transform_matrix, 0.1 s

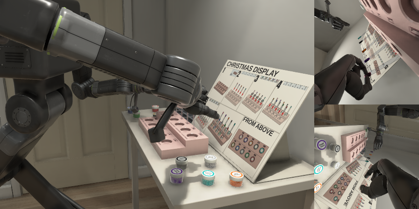R 532 -217 178, 71 50 -50, -58 82 0, 12, tips 15 28 124, 15 66 126, 6 44 74, -10 41 65, -22 39 59. L 441 168 161, 93 36 6, -35 93 -6, 0, tips 18 -36 106, 19 -56 108, 6 -45 62, -11 -42 56, -22 -42 51. Base. Camera 488 -840 367, -13 96 -26, 99 13 0
right matrix: -0.408 -0.577 0.707 0.532 -0.288 0.817 0.501 -0.217 -0.866 0.001 -0.499 0.178; gripper: 0.012; thumb: 0.015 0.028 0.124; index: 0.015 0.066 0.126; middle: 0.006 0.044 0.074; ring: -0.010 0.041 0.065; little: -0.022 0.039 0.059
left matrix: 0.077 -0.354 0.932 0.441 -0.033 0.933 0.358 0.168 -0.996 -0.058 0.060 0.161; gripper: 0.000; thumb: 0.018 -0.036 0.106; index: 0.019 -0.056 0.108; middle: 0.006 -0.045 0.062; ring: -0.011 -0.042 0.056; little: -0.022 -0.042 0.051
base: 0.000 0.000 0.000

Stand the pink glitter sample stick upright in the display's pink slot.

right matrix: -0.409 -0.577 0.707 0.532 -0.288 0.817 0.500 -0.217 -0.866 0.001 -0.500 0.178; index: 0.015 0.066 0.125; middle: 0.006 0.044 0.075; ring: -0.010 0.041 0.066; little: -0.021 0.039 0.059
left matrix: 0.085 -0.355 0.931 0.439 -0.039 0.933 0.359 0.168 -0.996 -0.067 0.065 0.156; thumb: 0.019 -0.042 0.103; index: 0.020 -0.050 0.105; little: -0.021 -0.041 0.052
